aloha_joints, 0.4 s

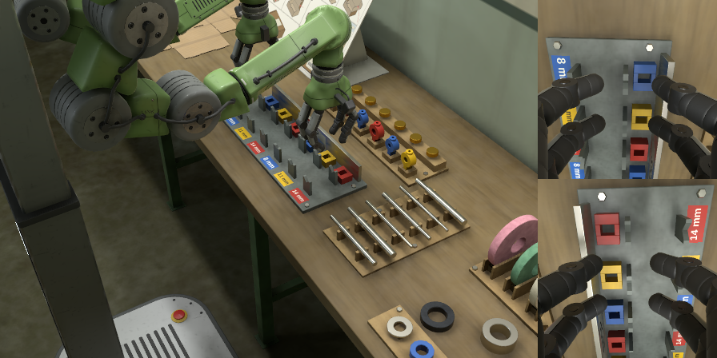R joints -5 -34 92 47 131 133 -44, 447 -167 112, 0 0 -100, -100 0 0, 35, tips 18 -26 147, 18 25 147, -18 25 147, -18 -25 147. L joints -10 -24 71 67 119 150 -52, 448 132 113, 0 0 -100, 100 0 0, 36, tips 18 26 147, 18 -26 147, -18 -26 147, -18 26 147. Torso joints 781. Base. Camera -182 -1153 1001, 34 68 -65, 88 -48 -4
[-0.170, -0.414, 1.233, 1.162, 2.069, 2.612, -0.905, 0.28, 0.018, 0.026, 0.147, 0.018, -0.026, 0.147, -0.018, -0.026, 0.147, -0.018, 0.026, 0.147, -0.088, -0.601, 1.608, 0.824, 2.287, 2.318, -0.761, 0.28, 0.018, -0.026, 0.147, 0.018, 0.025, 0.147, -0.018, 0.025, 0.147, -0.018, -0.025, 0.147, 0.781, 0.000, 0.000, 0.000]

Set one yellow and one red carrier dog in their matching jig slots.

[-0.171, -0.415, 1.234, 1.162, 2.068, 2.613, -0.904, 0.29, 0.018, 0.026, 0.147, 0.018, -0.026, 0.147, -0.018, -0.026, 0.147, -0.018, 0.026, 0.147, -0.086, -0.603, 1.609, 0.826, 2.288, 2.317, -0.762, 0.28, 0.018, -0.026, 0.147, 0.018, 0.026, 0.147, -0.018, 0.026, 0.147, -0.018, -0.026, 0.147, 0.781, 0.000, 0.000, 0.000]
